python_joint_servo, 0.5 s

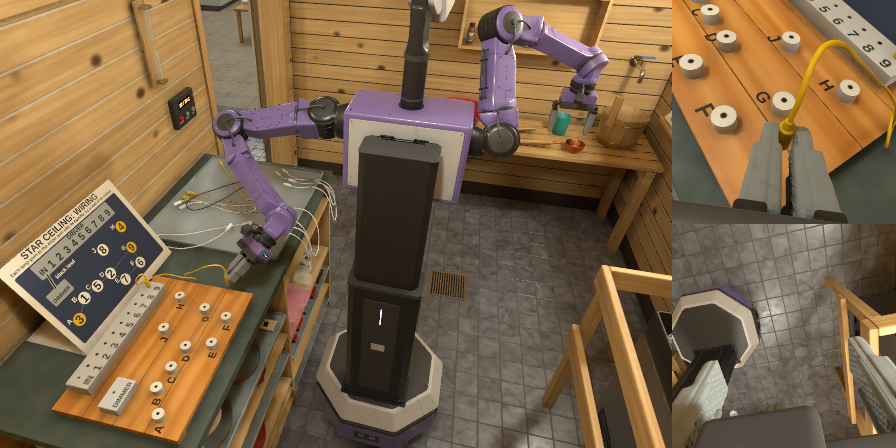R joints 156 -15 -55 116 53 -77 -43, 349 -472 361, 0 0 -100, 0 -100 0, 94. L joints 121 100 -84 127 -33 93 -140, -328 407 116, -64 51 -57, 62 78 -1, 11. Torso joints 835. Base. Camera -1139 -112 1023, 76 20 -62, 26 -96 1
right.servo_j([2.728, -0.265, -0.955, 2.018, 0.919, -1.348, -0.752])
right.gripper.move(0.094)
left.servo_j([2.109, 1.744, -1.472, 2.221, -0.576, 1.622, -2.435])
left.gripper.move(0.011)
torso.move(0.835)
base.move(0.000, 0.000, 0.000)

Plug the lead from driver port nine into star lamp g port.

right.servo_j([2.729, -0.265, -0.955, 2.019, 0.919, -1.347, -0.753])
left.servo_j([2.085, 1.786, -1.472, 2.052, -0.543, 1.462, -2.341])
left.gripper.move(0.000)
